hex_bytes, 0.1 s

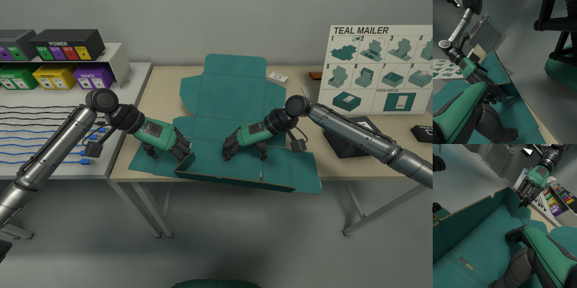R 88 484 354, -3 100 1, -100 -3 3, 96, tips 14 -10 122, 21 104 125, 5 102 125, -13 107 122, -28 104 102. L -138 446 325, 0 99 15, -99 -2 16, 66, tips 15 -6 124, 21 -88 126, 4 -87 125, -12 -88 122, -28 -90 109. Base. Head 0 42. Camera 1280, 0 76 65, 100 0 0

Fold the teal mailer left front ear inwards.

8008008008008008000318008008008008008008008008008008008008008008008087817DB7F185D8014FD800800800800800800800800800800800800800800800800800800800800
